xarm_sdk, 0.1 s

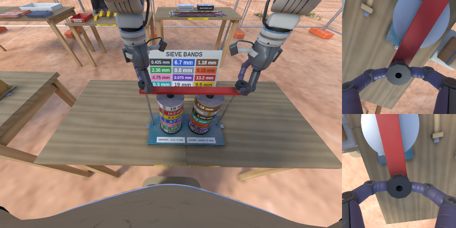R 420 -241 277, 0 0 -100, 98 -21 0, 32, tips 0 -24 130, 0 25 130. L 420 99 277, 0 2 -100, -87 -49 -1, 32, tips 0 24 130, 0 -25 131. Base. Camera 100 -1 548, 59 1 -80, 2 -100 0
right.set_servo_cartesian([419.9, -240.6, 277.2, 179.8, 0.1, 77.8])
right.set_gripper_position(217)
right.move_thumb(0.0, -24.2, 130.0)
right.move_index(0.0, 24.6, 130.5)
left.set_servo_cartesian([419.5, 99.1, 277.2, -179.4, 0.7, -60.4])
left.set_gripper_position(215)
left.move_thumb(0.0, 24.0, 129.6)
left.move_index(0.0, -24.6, 130.7)
base.move(0.0, 0.0, 0.0)

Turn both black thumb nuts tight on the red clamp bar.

right.set_servo_cartesian([419.2, -239.9, 277.4, 179.8, 0.1, 79.5])
right.set_gripper_position(125)
right.move_thumb(0.0, -23.7, 129.5)
right.move_index(0.0, 23.2, 130.0)
left.set_servo_cartesian([417.4, 100.0, 276.9, -179.4, 0.8, -58.6])
left.set_gripper_position(122)
left.move_thumb(0.0, 23.5, 129.1)
left.move_index(0.0, -23.1, 130.2)
base.move(-0.1, 0.1, 0.0)
